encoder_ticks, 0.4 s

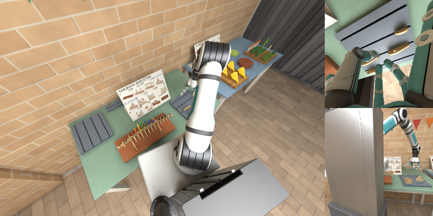R joints 37 46 90 0 45 118, 531 -354 152, -1 1 -100, -91 -41 0, 23, tips 0 -19 146, 113 -37 129, 12 16 147, -12 16 146, -113 -37 129. Torso joints 759. Base. Camera 8 155 913, 51 -23 -83, -41 -91 0
2470,2566,3070,2051,2564,3394,23,0,-19,146,113,-37,129,12,16,147,-12,16,146,-113,-37,129,759,0,0,2048

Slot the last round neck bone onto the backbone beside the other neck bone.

2519,2760,2838,2045,2594,3459,23,0,-19,146,113,-37,129,12,16,147,-12,16,147,-114,-37,128,759,0,0,2048
